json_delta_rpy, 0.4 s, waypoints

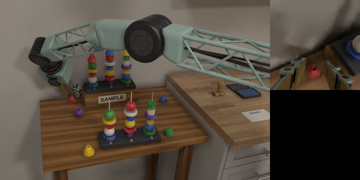R 1009 628 63, 49 -33 -81, -56 -83 0, 52. Base. Camera -197 729 720, 83 -30 -47, -31 -95 5

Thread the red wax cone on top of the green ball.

{"arm": {"position": {"x": 1.8, "y": -0.4, "z": -29.9}, "rotation": {"roll": 0.0, "pitch": -0.2, "yaw": -0.1}, "grip": 0.21}}
